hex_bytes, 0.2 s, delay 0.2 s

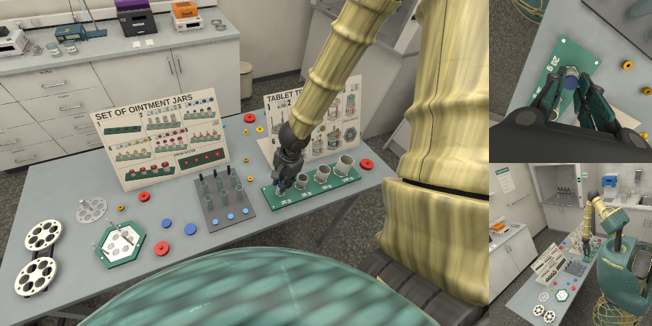R 134 647 429, 0 100 0, -59 0 81, 24. Base. Head -20 51. Camera 1603, 0 78 63, 100 0 0

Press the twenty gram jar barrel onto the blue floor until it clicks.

800800800800800800A73800800800800800
